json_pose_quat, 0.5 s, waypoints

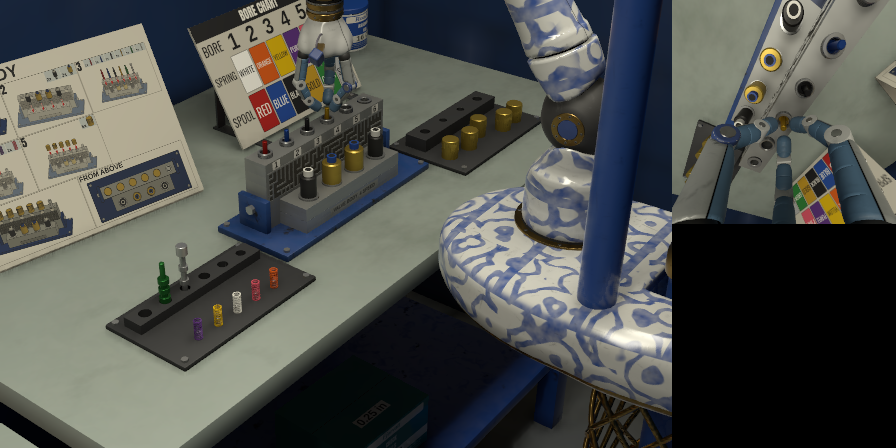R 523 -12 169, 0 -1 -100, 100 1 0, 17, tips 0 -17 146, 14 8 147, -14 8 147. Base. Camera -531 1280 938, 54 -67 -52, -78 -62 -1
{"arm": {"position": [0.523, -0.012, 0.169], "rotation": [0.005, 0.705, 0.709, -0.001], "gripper": 0.017, "thumb": [0.000, -0.017, 0.146], "index": [0.014, 0.008, 0.147], "middle": [-0.014, 0.008, 0.147]}, "base": [0.000, 0.000, 0.000]}

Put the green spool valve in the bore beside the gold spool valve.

{"arm": {"position": [0.514, 0.067, 0.192], "rotation": [0.003, 0.705, 0.709, -0.002], "gripper": 0.018, "index": [0.015, 0.008, 0.147], "middle": [-0.013, 0.008, 0.146]}}
